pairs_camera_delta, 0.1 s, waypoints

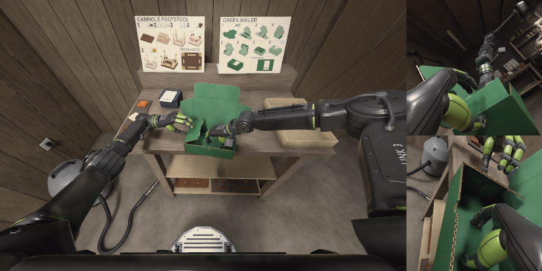R 60 44 669, 0 64 77, -85 -40 34, 56, tips 15 11 124, 24 83 125, 6 82 125, -10 40 66, -21 39 60. L -71 -28 631, 85 43 30, -50 50 71, 50, tips 15 -16 124, 24 -81 126, 6 -81 126, -9 -40 66, -21 -39 60. Base. Head 0 49. Camera 1410, 0 -66 -75

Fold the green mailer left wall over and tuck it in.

R: position x=+3 y=+9 z=+7 rotation rx=-1.0 ry=-0.1 rz=+0.1 grip=-1 thumb thumb_x=+0 thumb_y=+1 thumb_z=+1 index index_x=+0 index_y=+0 index_z=+0 middle middle_x=+0 middle_y=+1 middle_z=+1 ring ring_x=+0 ring_y=+0 ring_z=+0 little little_x=+0 little_y=+0 little_z=-2 | L: position x=+1 y=+1 z=+1 rotation rx=+0.0 ry=-0.7 rz=+0.3 grip=+2 thumb thumb_x=+0 thumb_y=+2 thumb_z=+0 index index_x=+0 index_y=+0 index_z=+0 middle middle_x=+0 middle_y=+0 middle_z=+0 ring ring_x=+0 ring_y=+0 ring_z=+0 little little_x=+0 little_y=+0 little_z=+0 | base forward=+0 left=+0 turn_left=+0.0 | head pan=+0.3 tilt=-0.7
